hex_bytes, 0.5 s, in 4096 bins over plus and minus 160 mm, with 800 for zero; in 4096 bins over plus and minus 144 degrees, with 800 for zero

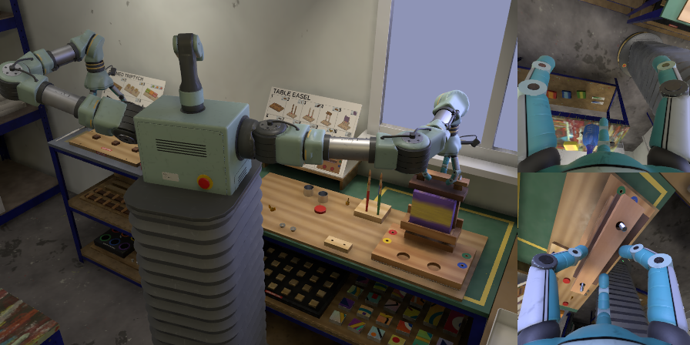R 543 821 1365, 1 100 -1, -54 0 -84, 53, tips 0 -35 147, 30 17 146, -30 17 146. L -562 690 1645, 0 100 0, 99 0 17, 142, tips 0 82 147, 71 -41 147, -71 -41 147. Base. Camera 1131, -1 50 86, 100 3 0

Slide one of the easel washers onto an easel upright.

8087FF6CA800800800A0A800800800800800800800800800800800800800800800000800800800800800800800800800800800800
